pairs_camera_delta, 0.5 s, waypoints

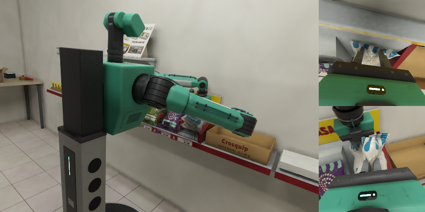R 251 24 1255, 68 21 71, 68 19 -71, 10. L 302 33 1374, 8 89 46, 80 21 -56, 44. Base. Camera 496, 8 -96 -26

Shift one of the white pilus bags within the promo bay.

R: position x=+1 y=+46 z=+21 rotation rx=+5.1 ry=+2.9 rz=-10.5 grip=-5 | L: position x=+0 y=+0 z=+1 rotation rx=+0.5 ry=-0.1 rz=+0.0 grip=+1 | base forward=+0 left=+0 turn_left=+0.0
